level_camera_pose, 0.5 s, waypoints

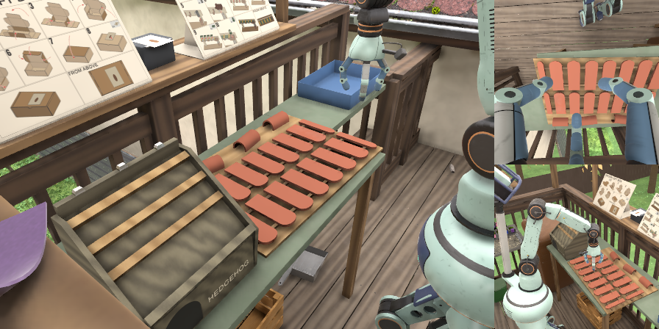R 300 435 979, 0 100 -1, -95 0 -30, 78, tips 0 -49 147, 40 23 146, -40 23 146. Base. Camera 728, -3 57 82, 100 4 0
R575609495500600499405500470078t500500500i500500500m500500500 B500500500

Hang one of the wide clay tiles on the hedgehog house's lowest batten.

R580641507499600500404500528077t500504500i501501500
